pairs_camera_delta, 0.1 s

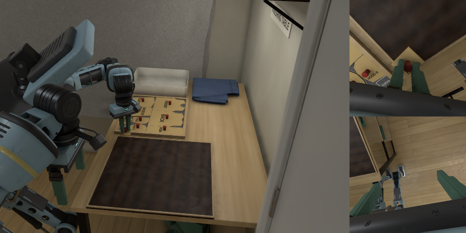R -244 153 742, -3 86 50, -7 50 -86, 110. L -211 51 1338, -3 86 50, -83 26 -50, 15. Base. Camera 809, 3 -86 -50

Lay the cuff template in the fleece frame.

R: position x=+0 y=+0 z=+0 rotation rx=-0.1 ry=+0.0 rz=+0.0 | L: position x=-13 y=-26 z=+53 rotation rx=+0.1 ry=+3.2 rz=+2.1 grip=-15 | base forward=+0 left=+0 turn_left=+0.0
